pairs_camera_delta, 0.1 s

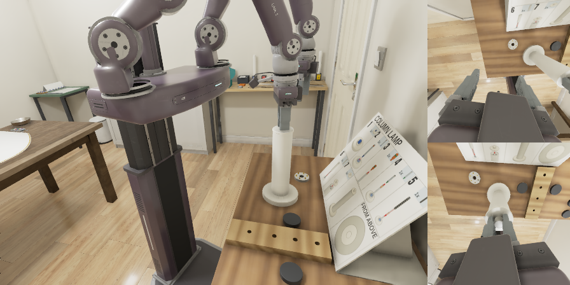R 215 -56 705, 10 90 43, -7 44 -90, 20. L 321 -176 841, 8 90 43, -56 40 -73, 82. Base. Camera 547, -9 -90 -43

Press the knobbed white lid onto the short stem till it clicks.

R: position x=-1 y=-1 z=+0 grip=-20 | L: position x=-1 y=-1 z=+0 rotation rx=+0.0 ry=+0.0 rz=-0.1 | base forward=+0 left=+0 turn_left=+0.0
